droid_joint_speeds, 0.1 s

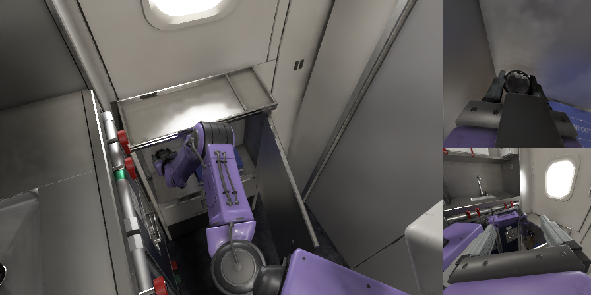R joints 154 53 55 113 45 -60 108, 364 -22 731, -18 98 -7, 97 19 15, 94. L joints 99 32 -25 86 -8 48 11, 432 699 127, 50 67 -55, 80 -60 0, 50. Torso joints 565. Camera -65 223 1131, 52 23 -83, 40 -91 0

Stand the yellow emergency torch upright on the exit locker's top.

[0.01, 0.02, -0.01, 0.01, -0.01, -0.01, 0.01, 0.00, 0.01, -0.01, -0.01, 0.02, 0.00, 0.01, 0.00, 0.58, 0.000]
